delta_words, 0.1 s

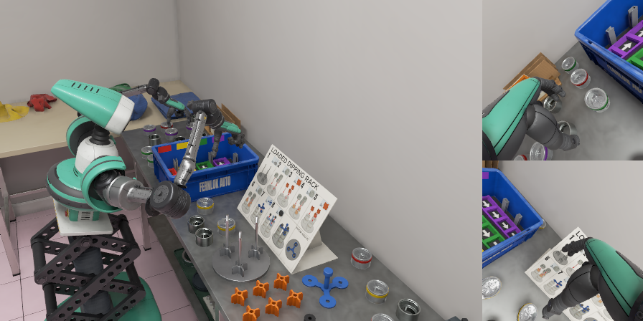R -42 755 1443, 1 100 -1, 75 0 66, 96, tips 15 -12 123, 24 105 124, 6 106 125, -10 40 66, -21 39 59. L -288 894 1962, 1 100 0, -95 0 -32, 74, tips 15 -3 124, 24 -91 126, 6 -92 125, -10 -40 66, -21 -39 60. Base. Camera 1059, 1 49 87, 100 -1 0

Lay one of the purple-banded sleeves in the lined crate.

R right 0t500500500m499500500r500500500l500500500 L left 22 down 23 away 56 cw 1 open 1t500501500i500500500m500500500r500500500l501500501 B500500500
